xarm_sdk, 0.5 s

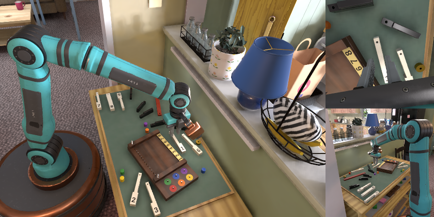R 684 185 63, 0 0 -100, 73 68 0, 23. Camera 805 -502 863, -19 70 -68, 95 31 5
arm.set_servo_cartesian([684.2, 185.4, 62.6, -179.9, 0.2, 133.1])
arm.set_gripper_position(179)

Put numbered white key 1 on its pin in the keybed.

arm.set_servo_cartesian([684.4, 185.9, 47.6, -179.9, 0.1, 133.1])
